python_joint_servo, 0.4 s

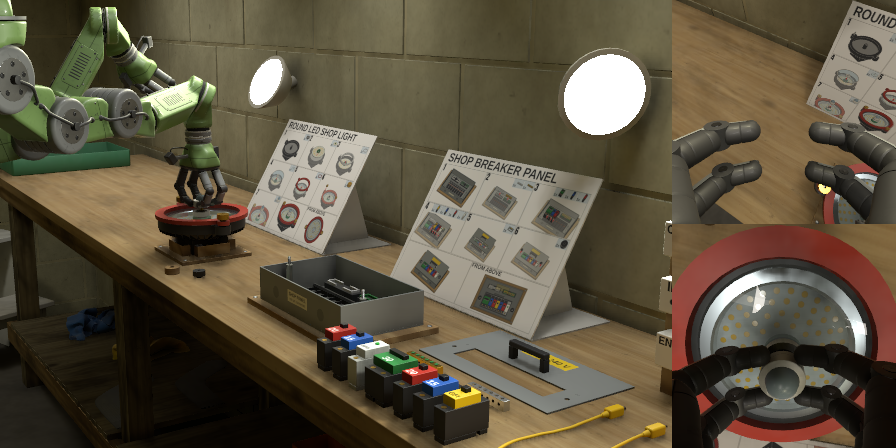R joints -34 58 22 18 41 -120 -30, 602 152 109, 1 1 -100, -26 97 0, 17, tips 19 -18 131, 18 16 131, -18 15 130, -18 -17 131. L joints 14 -3 87 62 125 127 -127, 594 367 334, 61 32 -72, 47 -88 0, 36, tips 18 26 131, 18 -26 130, -18 -26 130, -18 26 131. Torso joints 694. Base. Camera -240 -1791 544, 51 83 -22, 85 -53 0
right.servo_j([-0.592, 1.006, 0.383, 0.321, 0.710, -2.093, -0.529])
right.gripper.move(0.017)
right.move_thumb(0.019, -0.018, 0.131)
right.move_index(0.018, 0.016, 0.131)
right.move_middle(-0.018, 0.015, 0.130)
right.move_ring(-0.018, -0.017, 0.131)
left.servo_j([0.239, -0.056, 1.511, 1.074, 2.178, 2.220, -2.209])
left.gripper.move(0.036)
left.move_thumb(0.018, 0.026, 0.131)
left.move_index(0.018, -0.026, 0.130)
left.move_middle(-0.018, -0.026, 0.130)
left.move_ring(-0.018, 0.026, 0.131)
torso.move(0.694)
base.move(0.000, 0.000, 0.000)

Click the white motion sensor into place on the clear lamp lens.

right.servo_j([-0.593, 1.005, 0.358, 0.329, 0.692, -2.063, -0.546])
right.gripper.move(0.002)
right.move_thumb(0.018, -0.014, 0.129)
right.move_index(0.018, 0.007, 0.126)
right.move_middle(-0.018, 0.008, 0.127)
right.move_ring(-0.018, -0.007, 0.126)
left.servo_j([0.239, -0.056, 1.509, 1.076, 2.179, 2.218, -2.208])
left.move_middle(-0.018, -0.025, 0.130)
left.move_ring(-0.018, 0.025, 0.131)
